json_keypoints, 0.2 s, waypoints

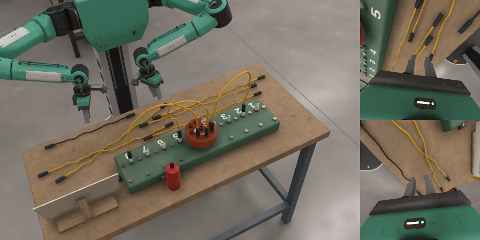R 457 -290 160, 18 -13 -98, 93 -30 21, 25. L 456 40 144, 18 15 -97, -91 -34 -22, 25. Base. Camera 1676 -382 1320, -63 27 -72, 44 89 -5
{"right": {"points": [435.9, -274.1, 277.3, 436.2, -283.0, 155.5, 478.0, -296.2, 164.9]}, "left": {"points": [435.2, 21.9, 260.4, 436.0, 32.6, 138.8, 476.9, 47.7, 148.6]}, "base": [0.0, 0.0, 0.000]}

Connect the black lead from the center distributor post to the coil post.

{"right": {"points": [416.1, -320.1, 265.4, 407.9, -344.9, 146.1, 451.3, -353.8, 153.4]}, "left": {"points": [416.8, -42.0, 253.8, 408.3, -16.1, 134.8, 451.1, -5.7, 142.4]}, "base": [-0.3, -0.4, 0.000]}
